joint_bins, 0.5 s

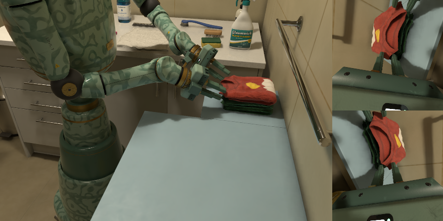R joints 11 1 -35 88 -20 -42 -31, 531 -30 61, 89 19 -41, 42 -3 91, 22. L joints 32 31 -67 92 -12 -41 3, 541 98 63, 86 -32 -40, -42 1 -91, 22. Torso joints 477. Base. Camera 525 -867 539, -17 81 -56, 98 21 0

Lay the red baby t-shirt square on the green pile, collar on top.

110 135 127 154 129 119 126 51 115 141 132 153 126 118 130 51 128 128 128 128
